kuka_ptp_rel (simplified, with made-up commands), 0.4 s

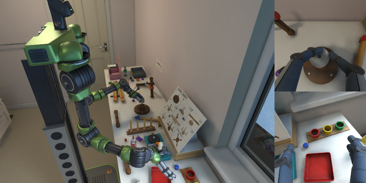R joints 49 -8 112 59 -87 45, 478 -451 172, 73 -23 -64, -31 -95 0, 126, tips 0 -75 146, 12 74 147, -12 74 147. L joints 21 -8 106 51 -79 44, 548 274 123, 74 3 -67, -6 -99 -11, 28, tips 0 29 145, 12 -2 145, -12 -31 147. Torso joints 748. Base. Camera 152 -980 996, 23 83 -51, 96 -28 -2

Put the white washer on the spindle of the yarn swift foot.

L: PTP_REL {A1 -0.12, A2 0.05, A3 -0.93, A4 0.11, A5 0.64, A6 -0.62}
L: GRIP(13.5)
